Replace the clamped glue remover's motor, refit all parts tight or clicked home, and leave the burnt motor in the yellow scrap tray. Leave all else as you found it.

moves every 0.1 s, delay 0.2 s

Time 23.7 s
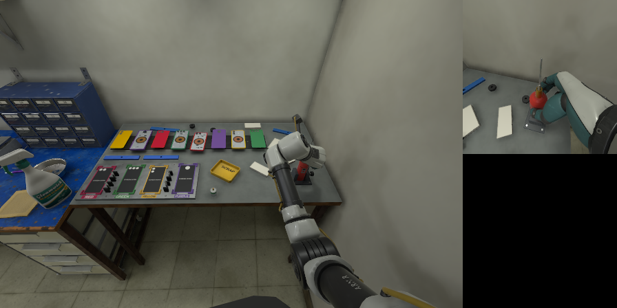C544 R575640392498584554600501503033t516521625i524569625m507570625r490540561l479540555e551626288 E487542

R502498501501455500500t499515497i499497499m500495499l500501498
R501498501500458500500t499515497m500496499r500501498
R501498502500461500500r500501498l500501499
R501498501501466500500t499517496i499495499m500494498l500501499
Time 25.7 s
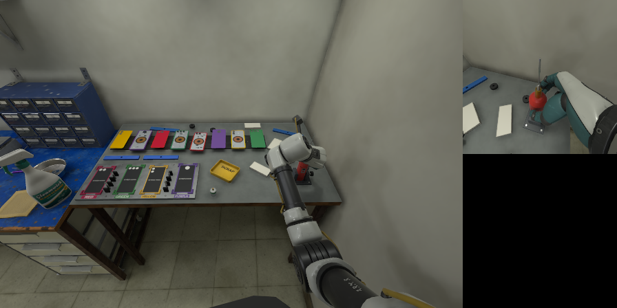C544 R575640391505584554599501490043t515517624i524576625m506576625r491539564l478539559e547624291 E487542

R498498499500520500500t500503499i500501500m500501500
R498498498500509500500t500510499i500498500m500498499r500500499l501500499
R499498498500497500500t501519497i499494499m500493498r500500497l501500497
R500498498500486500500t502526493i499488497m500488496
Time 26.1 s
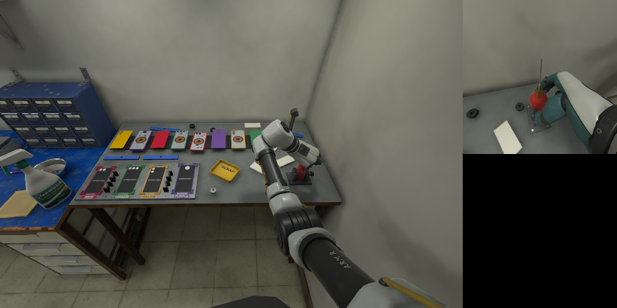C544 R575640391528584547586500448040t515517625i524572625m506573625r490540566l478539560e538612304 E487542

R503498498500473500500r500500497l501500497
R504498498500463500500t501525493i499488497m499486496r499500497l500500497
R505498498500455500500i499489498
R505498499501450500500r500500497l500500498
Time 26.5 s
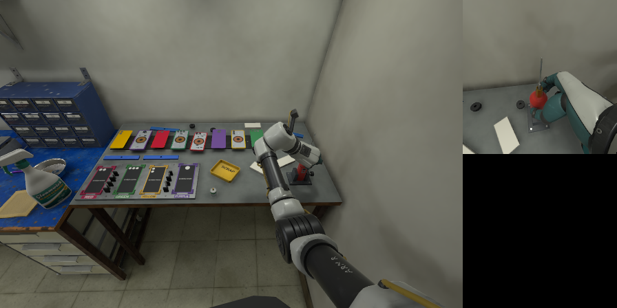C544 R575640391520584550593501462034t516522624i524570625m507572625r491540563l479539557e541618298 E487542

R504498500501449500500i499491498m500489497r500501497l500501498
R504498500501450500500t500525493i499492498m500490497l500501498
R503498501501453500500t500522494i499493498m500491497r500501498l500501498
R502498501501457500500t499521495i499494499m500492498r500501498l500501498
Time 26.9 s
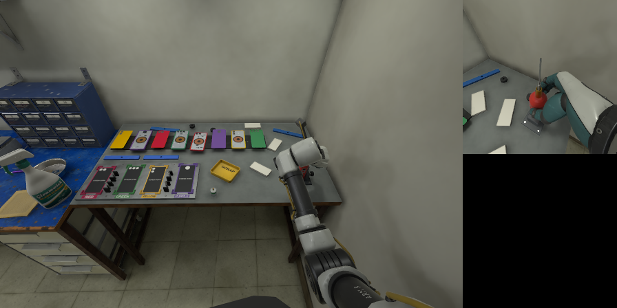C544 R575640392484584552596501529033t516521624i524569625m506571625r490540559l479540554e559628283 E487542

R502498502500459500500t499520495
R501498502500463500500r500501499l500501499
R501498501500469500500t499519496r499501499
R501498501501478501500t499510498i500496499m500495499r500501500
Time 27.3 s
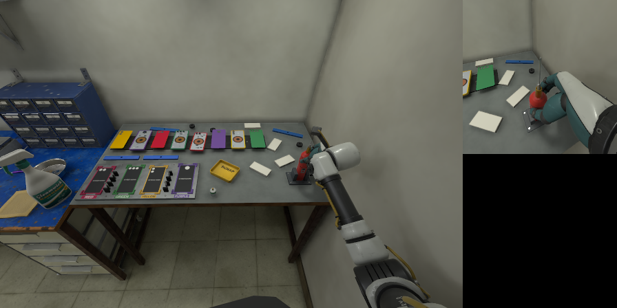C544 R574640392456584532560500580034t516521624i524570625m506571625r490542557l478541551e582621278 E487542

R500498500500488501500t500501500i500499500m500499500r500499500
R500498499500499500500t500498500i500502500m500502500
R500498498500510500500t500496500i500504500m500504500l500499500
R499498497500521500500i500504500
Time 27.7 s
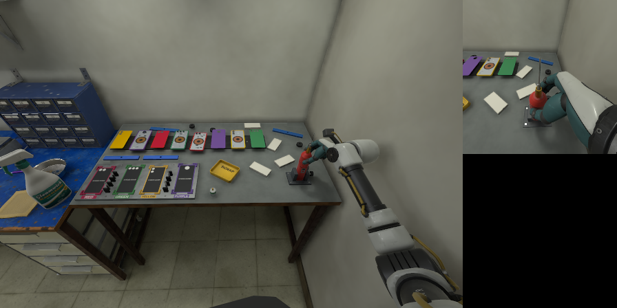C544 R574640392448584517531500595035t516521624i524570625m506572625r490542556l478542551e589614280 E487542

R498498497500531500500m500502500
R496498497500537500500r500499502l501500501
R496498497500541500500t499500500i500501500r500499503l501499504
R496498497500543500500r500501505l501499503
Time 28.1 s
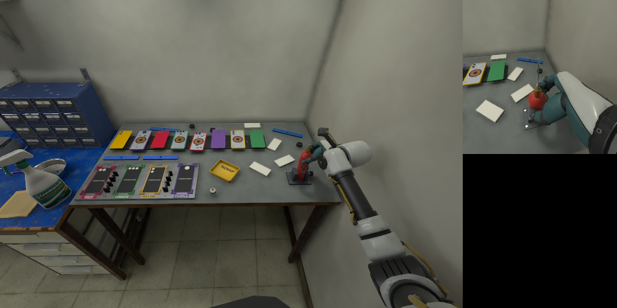C544 R575640392454584529554500584043t516517625i524574625m506576625r490541556l478541551e584620278 E487542

R496499498499547500500t499501500r500500506l500499505
R495499499499551500500
R493499499500551499500r500499504l500499504
R493499499500549499500l500500502
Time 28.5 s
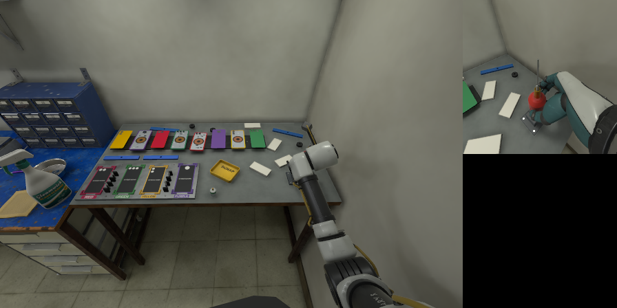C544 R575640392479584550593501537043t515517625i524575625m506576625r490541561l478540555e562628282 E487542

R494498500499546499500t500506500i500495500m500495500r500500502l501500502
R496497500499537499500
R497497499500526500500t500505500i500495500m500495500
R499497499500515500500t501506499i499499500m500498499
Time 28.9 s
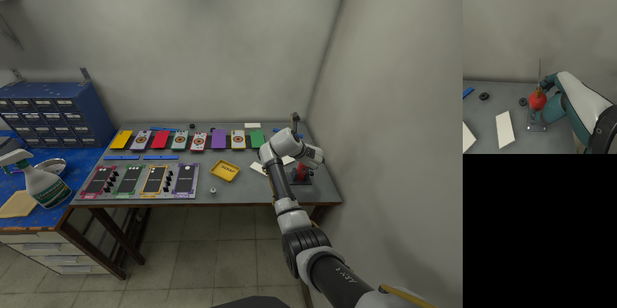C544 R575640391517584551595501467041t515518625i524574625m506575625r490540565l478539559e542619297 E487542

R499497499500506500500t502516496i499495498m500494497r500500497l500500498
R499498498500502500500t503526493i498490497m500489496
Rl501500497
Rt503526493i499489498m500487497r500500497
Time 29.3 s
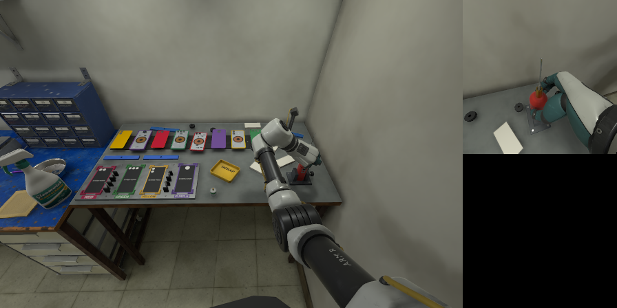C544 R575640391530584545583500445036t514521624i524571625m506572625r490540565l479539559e538612304 E487542

Rl501500498
R500497498500497500500m499488496r500500497l500500498
R500497498500490500500r500500497l500500498
R501498498500481500500t502523494i499491498m499490497l500500498
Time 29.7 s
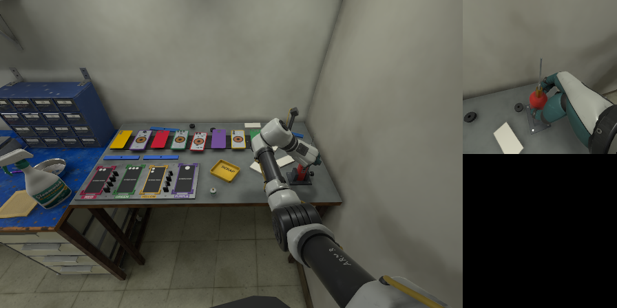C544 R574640391530584545583500444034t515521624i524570625m507571625r491540562l479539556e537611304 E487542

R503498498500469500500t502521495i499492498m500491497r499501497l500501498
R504498498501459500500t501519496i499493499m501493498l500501498
R505498499501453500500t501518496i499494499l500501498
R505498500501450500500t501517496i499495499m500494498r500501499
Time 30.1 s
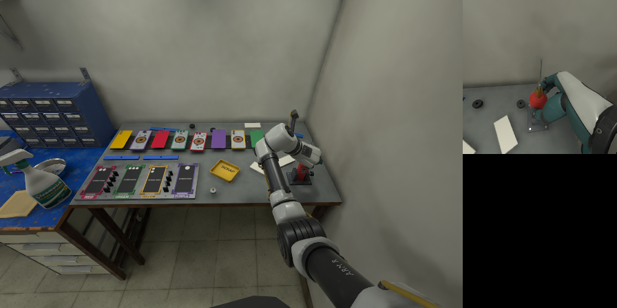C544 R575640391517584551595500468034t515521624i524570625m505571625r491540559l479540553e542619297 E487542

R504498500501450500500t501517496l500501499
R503498501501452500500t501516497m500495499r500501499
R502498502500455500500t500518496r500501499
R502497502500458500500t500520495i499494498m500493498r500501499
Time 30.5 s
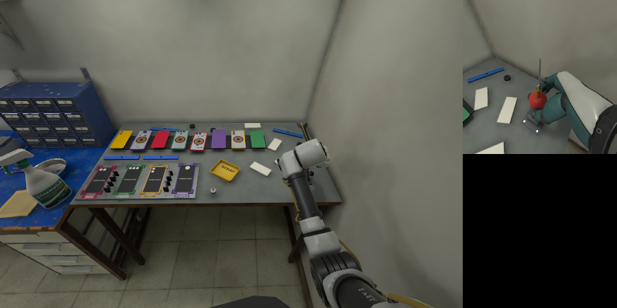C544 R575640392480584551593500536034t515520625i524570625m506571625r490541557l478541552e562628282 E487542

R501498502500460501500r500501499
R501498502500465501500t500520495
R501498501501472501500t500518496
R500497501501482501500t500508499i500497500m500497499
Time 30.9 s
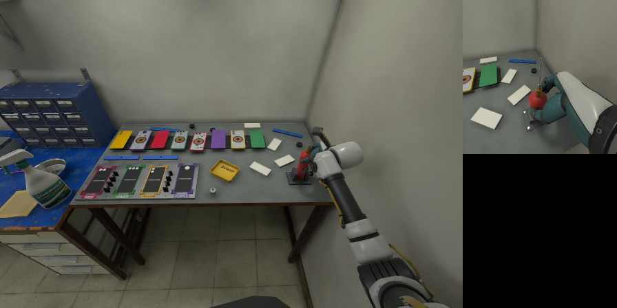C544 R574640392457584533561500580034t515521624i523570625m506571625r490542556l478542551e584620278 E487542

R500497500t500499500i500501500m500501500
R500497499500504500500t500497500i500503500m500503500
R499498498500515500500t500497500i500504500m500503500
R498498497499526500500
